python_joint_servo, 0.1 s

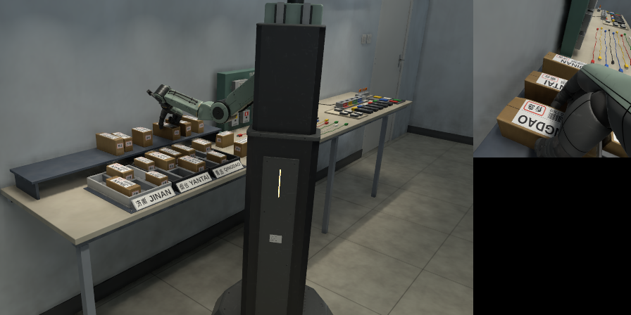R joints -71 43 60 -40 -85 104, 452 656 67, 19 38 -91, 89 -46 0, 34, tips 19 20 148, 19 92 150, 8 53 87, -13 49 77. Torso joints 673. Base. Camera -1602 -94 666, 93 17 -34, 19 -98 3
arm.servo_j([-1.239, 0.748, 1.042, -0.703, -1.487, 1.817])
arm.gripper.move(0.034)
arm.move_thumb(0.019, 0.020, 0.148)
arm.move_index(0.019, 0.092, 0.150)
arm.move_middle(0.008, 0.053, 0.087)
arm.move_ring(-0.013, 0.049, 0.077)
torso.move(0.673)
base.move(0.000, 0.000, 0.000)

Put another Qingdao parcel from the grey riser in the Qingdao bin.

arm.servo_j([-1.239, 0.749, 1.049, -0.703, -1.493, 1.812])
arm.gripper.move(0.018)
arm.move_thumb(0.020, 0.031, 0.147)
arm.move_index(0.020, 0.081, 0.149)
arm.move_middle(0.008, 0.053, 0.083)
arm.move_ring(-0.013, 0.049, 0.074)
